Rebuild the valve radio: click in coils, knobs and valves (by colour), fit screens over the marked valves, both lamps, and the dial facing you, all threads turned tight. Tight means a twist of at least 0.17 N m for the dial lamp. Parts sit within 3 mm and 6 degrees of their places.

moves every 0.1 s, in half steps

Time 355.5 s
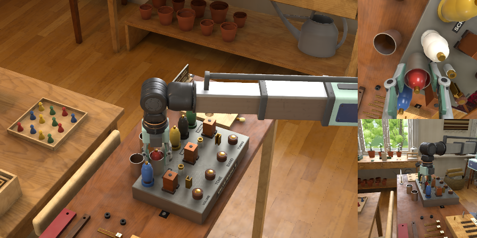C541 R485778534500600500600500504046e510722533

hold
hold
hold
R500488500
R500470500
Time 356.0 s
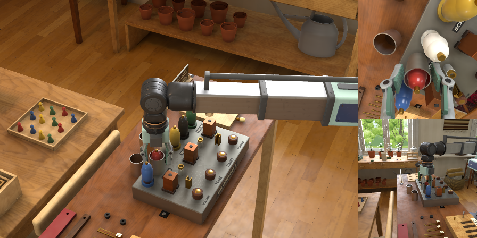C541 R485778534500600500600500504050e510722533

R500444500
R498422501500496500500
R484420511500486500500
R467430522500474500500
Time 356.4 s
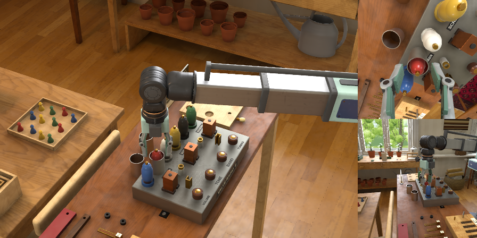C541 R485767534499600500600501507050e510713534

R453464532499464498500
R445496534499456498500
R449526533499454498500
R452544530500454500500
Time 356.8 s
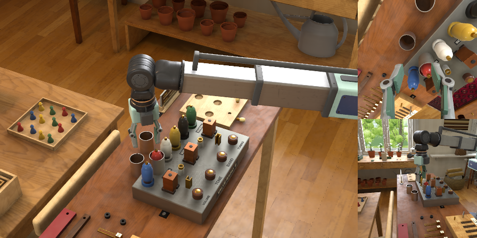C541 R477764539500600500596500528050e502710538

R459556526500456500500
R467566522500460500500
R477566515500468500500
R486560510500480500500
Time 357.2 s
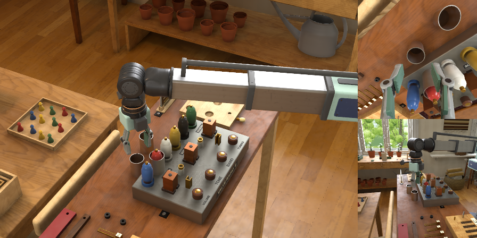C541 R471774543501600500587500550050e496718542

R495540504501490502500
R498522501
hold
R500502500
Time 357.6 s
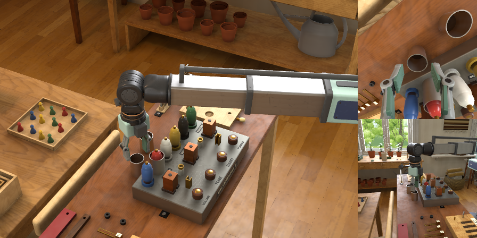C541 R470779543500600500585500553050e495723542

hold
hold
R500524500
R498548501499498498500
R498564501
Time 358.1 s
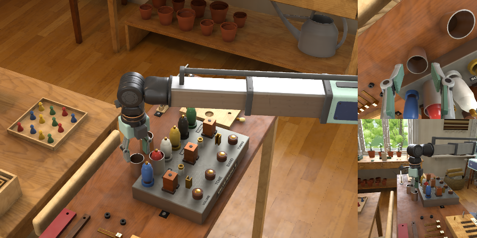C541 R470782543500600500584500553050e495726542

R498560501
R501542502
R502526499
R500512500
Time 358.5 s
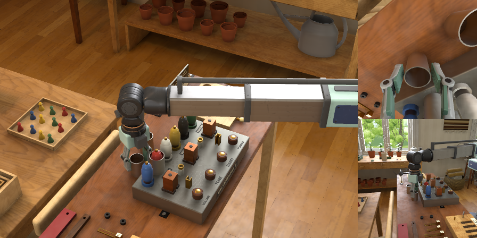C541 R470790543501600500584500554050e495733542

hold
R500502500
R500500500500500500486
hold
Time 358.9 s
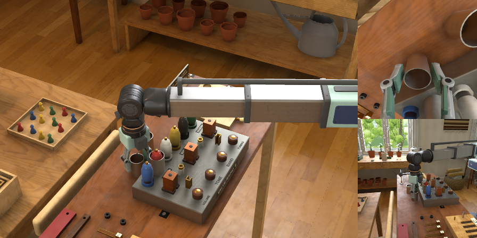C541 R470791543501600500584500554050e495733542

hold
hold
hold
hold
R500500500500500500493
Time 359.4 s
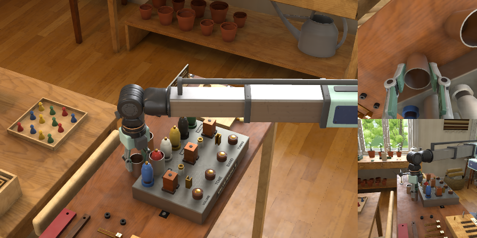C541 R470791543501600500584500554041e495733542

hold
hold
R500484500
R501464502
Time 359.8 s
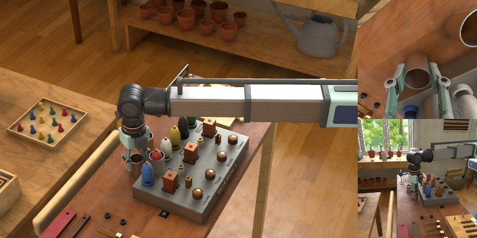C541 R470790543501600500584500554041e495733542

R502434501500504500500
R507412504500508500500
R514394506500514500500
R522382511500518500500
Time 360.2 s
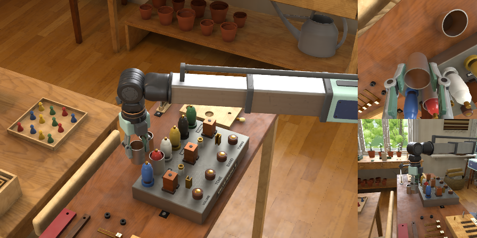C541 R471776544500600500587500550041e496722543

R538382519500522500500
R553388527500524500500
R577410539500524500500
R591434545500524500500
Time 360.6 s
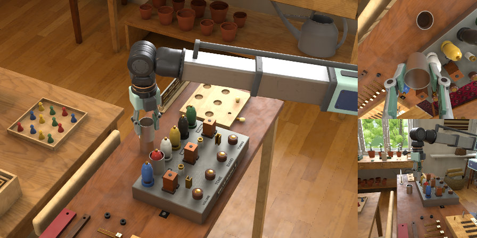C541 R480758549500600500592500538041e503706546

R599460550500520500500
R594476547500514500500
R577492539500508500500
R555502528
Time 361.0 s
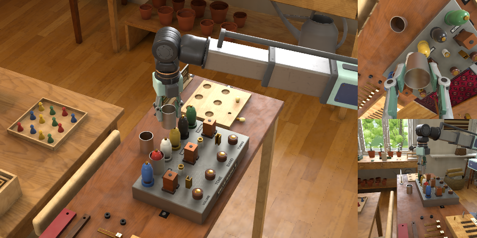C541 R495754556500600499595501531041e518702552

R531506516
hold
hold
hold
R501512502499500498500
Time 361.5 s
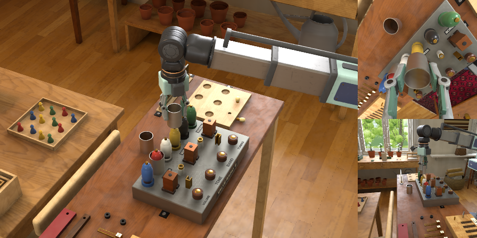C541 R497755557500600500595500531041e522702554

R501526502
R501544502
R500556500
R500568500
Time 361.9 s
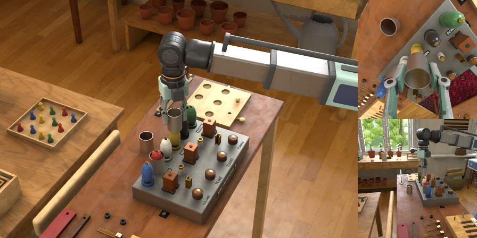C541 R498761557501600499595500531041e522707554

R500574500
R500570500
R500562500
R500548500
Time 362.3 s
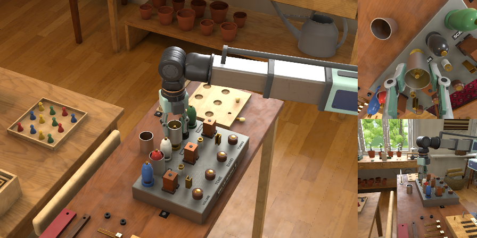C541 R498772557501600499595500531041e522717554

R500536500
R500526500
R500520500
R500514500
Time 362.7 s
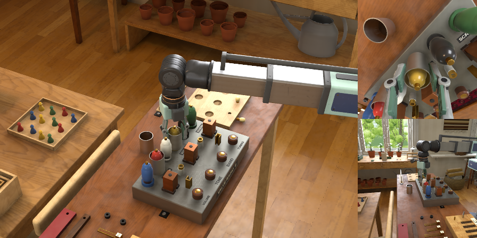C541 R497777557501600499595500531041e522722554

R500508500
R500504500
hold
hold
R500504500500500500510
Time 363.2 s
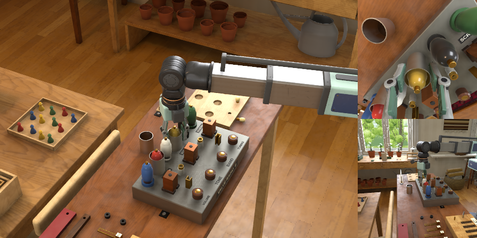C541 R497778557500600499595500531041e522722554

R500504500500500500509
hold
hold
R502488499
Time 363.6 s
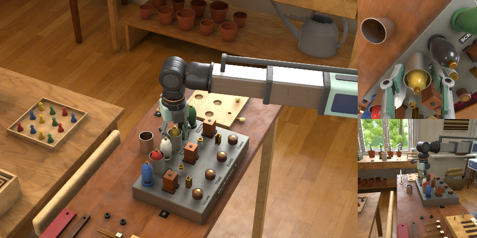C541 R498779557500600499595500531050e522723554

R500470500
R500444500
R500420500
R484416509
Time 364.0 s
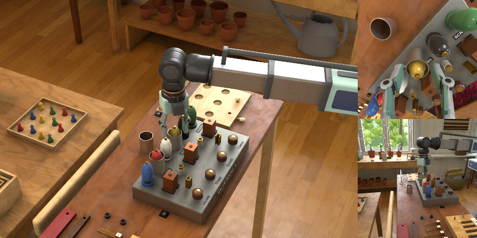C541 R498770557500600499595500531050e522717554

R456424520
R425458535
R402504544500502500500
R402548544
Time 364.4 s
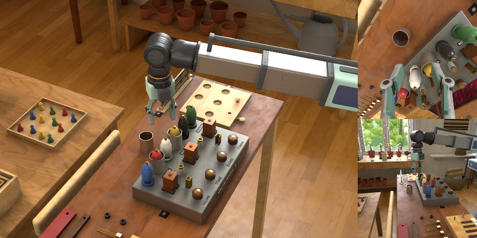C541 R486764563500600499595500530050e512709558

R415578538
R439584527502500501500
R465576516
R484554509
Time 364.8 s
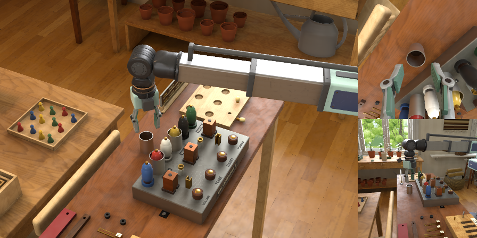C541 R476776567500600500595500530050e501720563

R495532504
hold
hold
hold
hold
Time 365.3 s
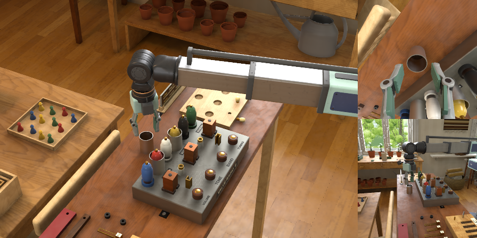C541 R476779567500600500595500530050e501723563

R500524500
R498548501
R498564501
R498560501
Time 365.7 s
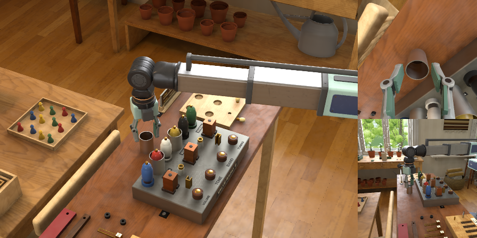C541 R476786567500600500595500530050e500728563

R500542500
R500526500
R500512500
hold
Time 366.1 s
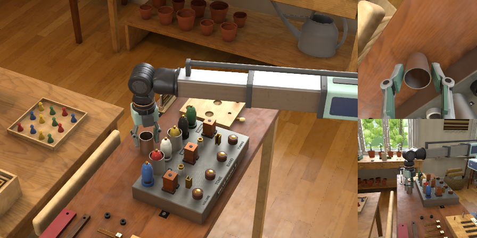C541 R476791567500600500595500530050e500733563

hold
R500500500498500501486
hold
hold
hold
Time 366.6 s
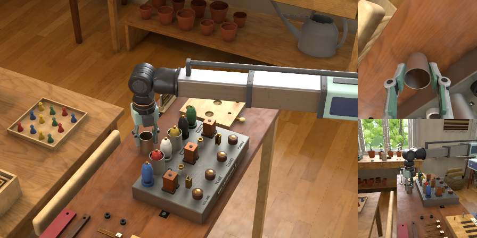C541 R476791567500600499595501530042e500733563

hold
R500500500500500500492
hold
hold
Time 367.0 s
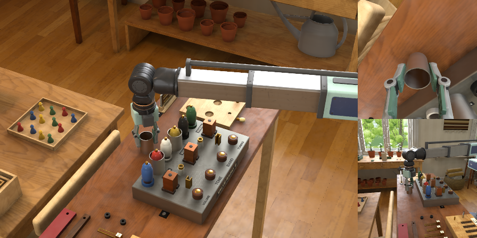C541 R476791567500600499595501530041e500733563

R500482500
R502460499
R504426501
R511402503
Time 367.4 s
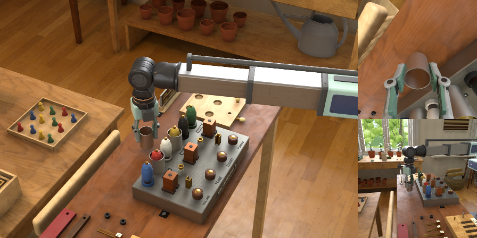C541 R476783567500600499595501530041e501729563

R521384509
R533376514
R554382523
R574394529
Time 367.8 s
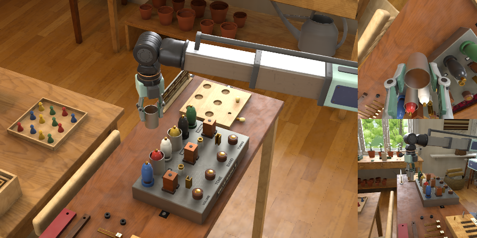C541 R482764570499600499595501530041e505712565

R598420539
R612444544
R617466547
R610482544
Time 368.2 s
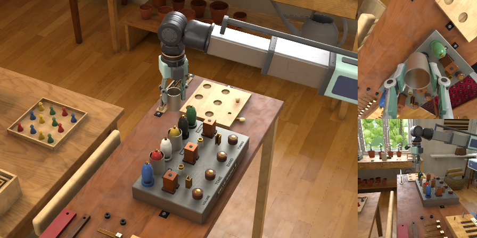C541 R499755577499600499595501530041e521703571

R589494536501500498500
R565502526
R537506515
hold
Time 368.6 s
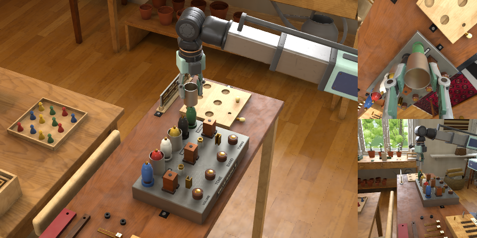C541 R510755581500600500595500530041e533702574

hold
hold
hold
R500512500
R498528501499500502500
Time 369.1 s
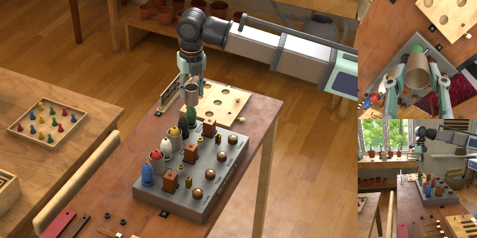C541 R510756581500600500595500530041e533703574

R501546502
R501558502
R500568500
R500572500
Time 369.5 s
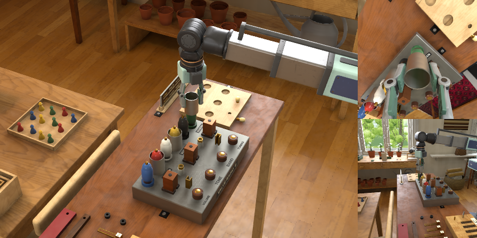C541 R510765581499600499595501530041e534710575

R500570500
R500562500
R500548500
R500536500
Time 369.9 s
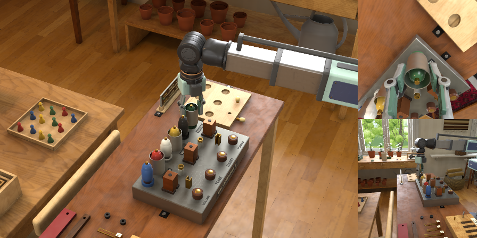C541 R510775581499600499595501530041e534719575

R500524500
R500518500
R500514500
R500510500
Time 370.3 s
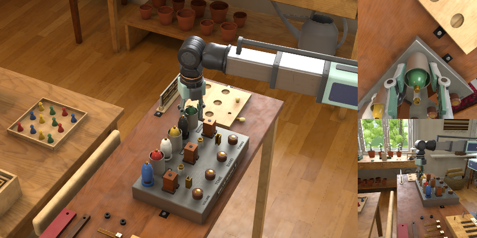C541 R510778581499600499595501530041e534722575

R500506500
hold
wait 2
R500502500500500500510
R500502500500500500509
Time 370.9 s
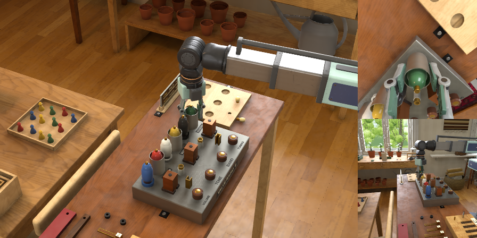C541 R510778581500600499595501530042e534722575

hold
hold
R500496500
R500480500
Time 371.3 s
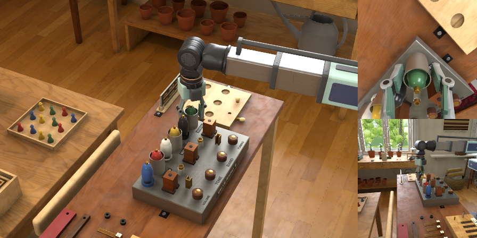C541 R510778581500600499595501530050e534723575

R500458500
R499428496500496500500
R499408490500490500500
R492408465500472500500
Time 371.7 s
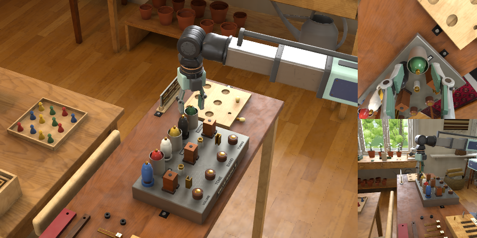C541 R510767581499600499594501533050e534715574

R487420439500454500500
R485448421500438500500
R484472419500430500475
R486492425500426500500
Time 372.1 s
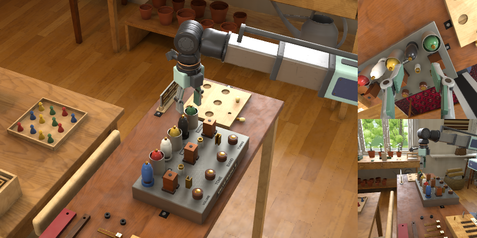C541 R507758569500600499578501562050e532706565

R485502431500426500500
R486506435500426500500
R487508437500426500500
R488510441500426500500
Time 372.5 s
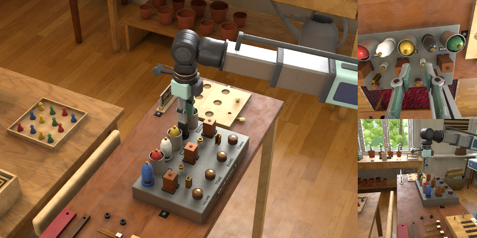C541 R505759558500600500546500589025e530706556

R488510441500426500500
R488510443500426500500
R488510443500424500500
R488510443500424500500
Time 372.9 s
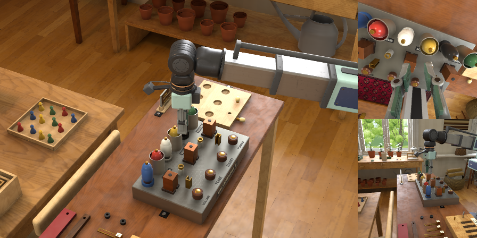C541 R503761549500600500506500600025e528707548

R488510441500424500500
R487510439500426500500
R486510435500426500500
R485512431500426500500
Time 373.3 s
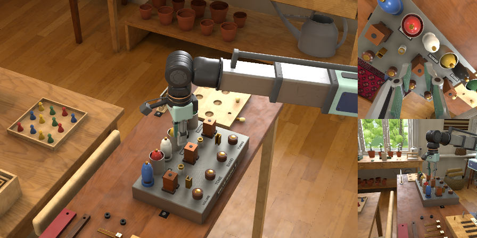C541 R501762539500600500465500594025e526709539

R485514423500426500500
R483516415500430500500
R481518410500438500500
R483520417500456500500
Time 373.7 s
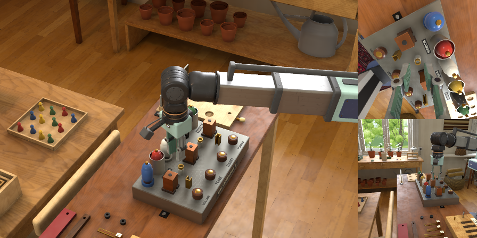C541 R498765525500600501432500574025e524711528

R486520433498472501500
R493514458
hold
hold
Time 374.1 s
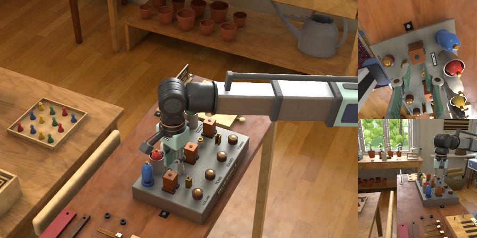C541 R497767519500600500426500568025e522713521

R499500498
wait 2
B500498500
B500492500
B500483500
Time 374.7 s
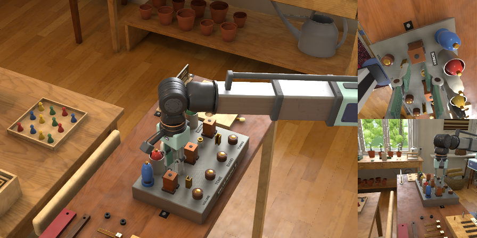C541 R498767520500600500426500568025e522713522

B500473500
B500464500
B500455501
B500448501
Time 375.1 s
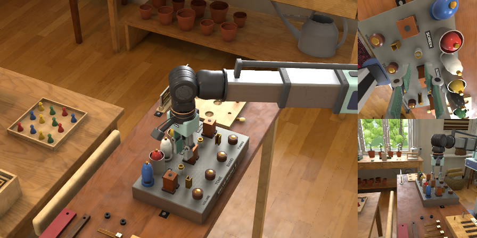C541 R505767533500600500426500568025e529713533

B500442501
B500436500
B500432500
B500428500
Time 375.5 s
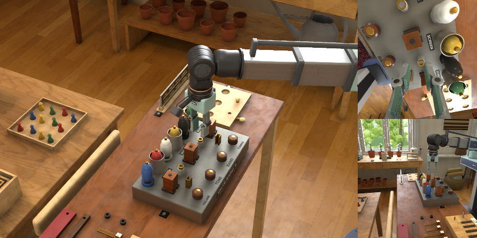C541 R517767557500600500426500567025e540713556

B500427501
B500426501
B500426501
B500427500
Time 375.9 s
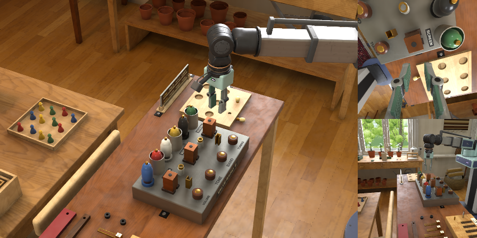C541 R531767583500600500426500567025e554713582

B500430500
B500435500
B500440501
B500447501
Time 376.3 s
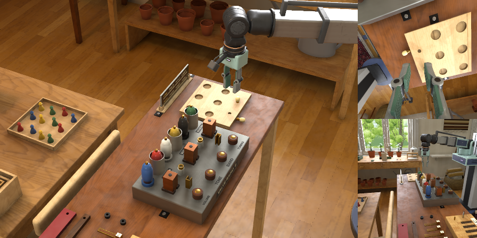C541 R543767607500600500426500567025e567713607

B500454501
B500462500
B500470500
B500479500
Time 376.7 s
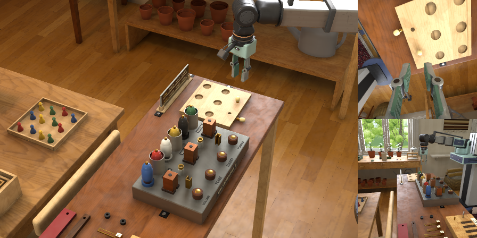C541 R550767620500600500426500567025e574713621

B500488500
hold
hold
hold
